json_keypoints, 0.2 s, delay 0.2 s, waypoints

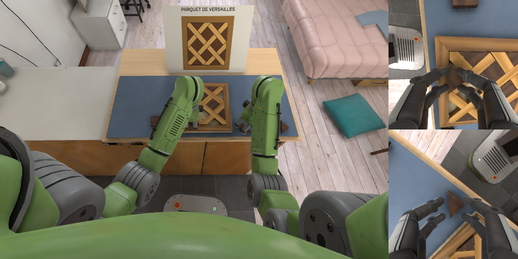R 469 -188 48, 0 1 -100, -70 71 0, 32, tips 18 -24 146, 18 24 147, -18 24 147, -18 -24 147. L 462 56 63, 11 1 -99, 99 10 11, 11, tips 19 13 146, 18 -14 146, -18 -15 146, -18 16 147. Base. Head 5 64. Camera 94 5 751, 43 4 -90, 9 -100 0
{"right": {"points": [469.4, -189.1, 168.3, 487.5, -207.1, 48.2, 451.0, -169.8, 48.4], "thumb": [18.5, -24.1, 146.5], "index": [18.4, 24.0, 146.9], "middle": [-18.4, 23.7, 146.6], "ring": [-18.4, -24.0, 146.6]}, "left": {"points": [449.6, 55.3, 182.7, 477.7, 58.0, 65.0, 447.2, 54.8, 61.7], "thumb": [19.0, 13.1, 146.0], "index": [18.4, -13.8, 146.5], "middle": [-18.4, -15.3, 146.3], "ring": [-18.4, 16.4, 146.7]}, "base": [0.0, 0.0, 0.000], "head": [0.095, 1.122]}

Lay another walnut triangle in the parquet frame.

{"right": {"points": [469.2, -189.5, 162.4, 487.0, -207.1, 42.2, 451.1, -170.4, 42.5], "thumb": [18.5, -23.4, 146.4], "index": [18.4, 24.1, 146.9], "middle": [-18.4, 24.0, 146.5], "ring": [-18.4, -23.6, 146.6]}, "left": {"points": [449.4, 54.4, 180.1, 472.4, 57.1, 61.9, 452.4, 55.1, 59.7], "thumb": [18.7, 5.7, 143.2], "index": [18.4, 0.0, 140.7], "middle": [-18.4, -2.5, 141.3], "ring": [-18.4, 0.8, 140.9]}, "base": [-0.4, 0.0, 0.000], "head": [0.092, 1.119]}
